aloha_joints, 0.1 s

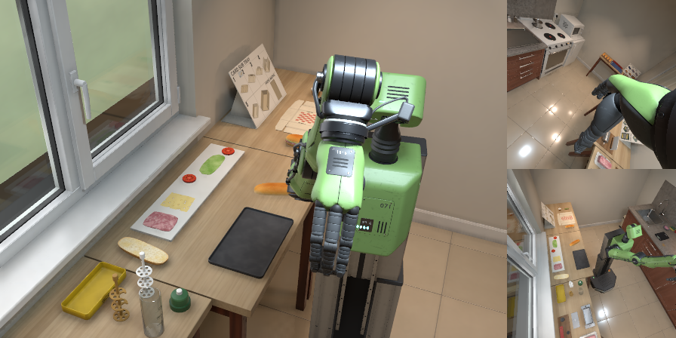R joints 127 -7 23 -113 7, 597 -77 776, 0 0 -100, 100 0 0, 96, tips 15 -12 123, 21 106 124, 4 106 125, -13 107 122. Torso joints 837. Base. Camera 1204 -80 1281, -82 -17 -55, -21 98 2
[2.213, -0.128, 0.397, -1.966, 0.128, 1.00, 0.015, -0.012, 0.123, 0.021, 0.106, 0.124, 0.004, 0.106, 0.125, -0.013, 0.107, 0.122, 0.837, 0.000, 0.000, 0.000]

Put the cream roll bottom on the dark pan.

[2.193, -0.129, 0.459, -2.004, 0.129, 1.00, 0.015, -0.012, 0.123, 0.021, 0.106, 0.124, 0.004, 0.106, 0.125, -0.013, 0.107, 0.122, 0.837, 0.011, 0.000, 0.000]
